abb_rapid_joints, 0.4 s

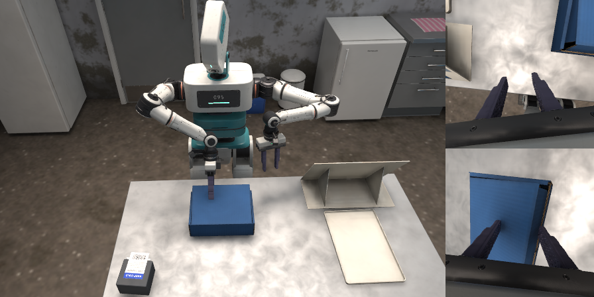R joints 112 12 -125 110 -102 58 12, 460 -43 117, 36 -1 -93, -93 1 -36, 78. L joints 86 64 -86 137 81 -91 88, 348 240 161, 14 4 -99, 26 -97 0, 50. Torso joints 394. Base. Camera 1534 21 1333, -75 0 -66, 1 100 -2
T_ROB_R: MoveAbsJ [112.4,11.9,-124.9,110.4,-101.7,57.8,11.7], vmax, fine, tool0;
T_ROB_R: g_MoveTo 78.2;
T_ROB_L: MoveAbsJ [86.0,63.8,-86.0,136.7,80.8,-91.3,87.6], vmax, fine, tool0;
T_ROB_L: g_MoveTo 50.2;
Set_torso [393.6];
Set_base [0.0,0.0,0.0];

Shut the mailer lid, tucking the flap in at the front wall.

T_ROB_R: MoveAbsJ [105.4,13.4,-119.6,94.1,-76.5,63.6,-16.2], vmax, fine, tool0;
T_ROB_R: g_MoveTo 84.9;
